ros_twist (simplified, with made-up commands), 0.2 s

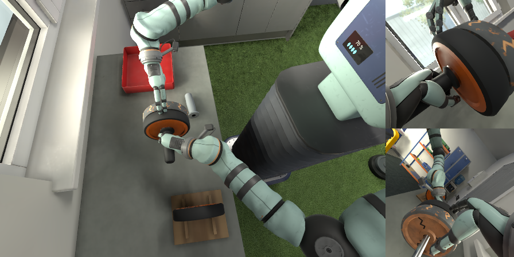R 538 -119 1039, 4 36 -93, 7 93 36, 81, tips 12 -8 104, 18 87 105, 3 88 105. L 563 -25 937, 31 -35 -88, -85 32 -43, 0, tips 16 -29 105, 17 -34 76, 4 -26 65. Base. Camera 509 190 1521, -8 -38 -92, -97 23 -1

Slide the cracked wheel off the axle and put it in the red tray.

right_twist: {linear: {x: -0.005, y: -0.037, z: -0.033}, angular: {x: 0.68, y: -0.06, z: -0.02}}
right_gripper: {position: 0.081}
right_thumb: {thumb_x: 0.000, thumb_y: 0.000, thumb_z: 0.000}
right_index: {index_x: 0.000, index_y: 0.000, index_z: 0.000}
right_middle: {middle_x: 0.000, middle_y: 0.000, middle_z: 0.000}
left_twist: {linear: {x: 0.002, y: 0.020, z: 0.034}, angular: {x: 0.67, y: -0.03, z: 0.00}}
left_gripper: {position: 0.000}
left_thumb: {thumb_x: 0.000, thumb_y: 0.000, thumb_z: 0.000}
left_index: {index_x: 0.000, index_y: 0.000, index_z: 0.000}
left_middle: {middle_x: 0.000, middle_y: 0.000, middle_z: 0.000}
cmd_vel: {linear: {x: 0.000, y: 0.000}, angular: {z: 0.00}}
